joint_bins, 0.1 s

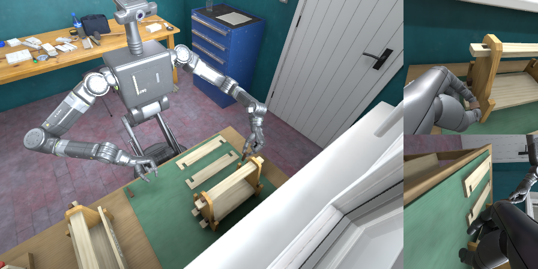R joints 26 66 -36 123 77 -43 -75, 433 -205 88, 69 6 -73, -15 99 -6, 14, tips 15 26 124, 15 67 126, 7 43 73, -10 40 66, -21 39 59. L joints 46 42 -33 82 80 -52 29, 606 212 132, 3 -72 -69, -100 -3 -2, 1, tips 16 -34 124, 16 -57 126, 6 -45 63, -10 -42 56, -22 -42 51. Torso joints 284. Base. Camera 908 -284 880, -52 39 -75, 59 81 1

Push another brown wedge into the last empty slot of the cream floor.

113 147 133 128 153 143 110 37 128 128 128 128 128 128 128 128 128 128 128 128 128 128 128 123 124 128 128 120 146 114 0 128 128 128 128 128 128 128 128 128 128 128 128 128 128 128 128 128 128 128
